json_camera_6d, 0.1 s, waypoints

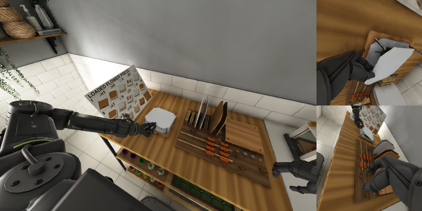R 414 246 344, 0 73 69, -52 -58 62, 30, tips 13 18 105, 19 61 105, 5 60 106, -9 34 55, -18 33 50. L -23 113 627, 85 -34 40, 0 -77 -64, 0, tips 13 -32 105, 20 -43 106, 4 -42 102, -9 -36 47, -19 -35 42. Base. Head 26 43. Camera 1400, 0 -73 -68
{"right": {"position": [0.414, 0.246, 0.344], "rotation": [-0.852, 0.361, -0.379, -0.524, -0.583, 0.622], "gripper": 0.030, "thumb": [0.013, 0.018, 0.105], "index": [0.019, 0.061, 0.105], "middle": [0.005, 0.060, 0.106], "ring": [-0.009, 0.034, 0.055], "little": [-0.018, 0.033, 0.050]}, "left": {"position": [-0.023, 0.113, 0.627], "rotation": [-0.523, -0.547, 0.654, -0.004, -0.766, -0.643], "gripper": 0.000, "thumb": [0.013, -0.032, 0.105], "index": [0.020, -0.043, 0.106], "middle": [0.004, -0.042, 0.102], "ring": [-0.009, -0.036, 0.047], "little": [-0.019, -0.035, 0.042]}, "base": [0.000, 0.000, 0.000], "head": [0.452, 0.750]}

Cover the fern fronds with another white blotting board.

{"right": {"position": [0.414, 0.246, 0.344], "rotation": [-0.846, 0.367, -0.386, -0.533, -0.580, 0.616], "gripper": 0.030, "thumb": [0.013, 0.018, 0.105], "index": [0.019, 0.061, 0.106], "middle": [0.006, 0.060, 0.106], "ring": [-0.009, 0.034, 0.054], "little": [-0.017, 0.033, 0.050]}, "left": {"position": [-0.023, 0.125, 0.638], "rotation": [-0.524, -0.549, 0.651, -0.003, -0.763, -0.646], "gripper": 0.000, "thumb": [0.012, -0.046, 0.099], "index": [0.019, -0.038, 0.103], "middle": [0.004, -0.037, 0.100], "ring": [-0.009, -0.036, 0.046], "little": [-0.018, -0.035, 0.042]}, "base": [0.000, 0.000, 0.000], "head": [0.444, 0.751]}
